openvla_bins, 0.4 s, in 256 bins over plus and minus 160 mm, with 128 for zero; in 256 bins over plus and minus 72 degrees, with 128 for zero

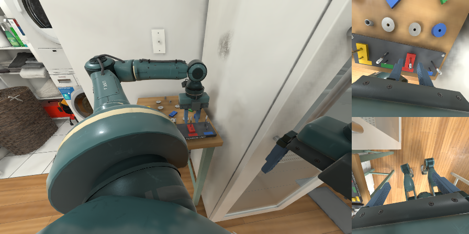R 205 128 182, 0 81 59, 43 53 -73, 110. L 68 13 515, 0 81 59, 99 -7 9, 37. Base. Head 65 36. Camera 378, 0 -81 -59

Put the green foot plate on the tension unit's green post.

128 128 128 128 128 128 255 133 90 142 127 147 141 93 128 128 128 128 128
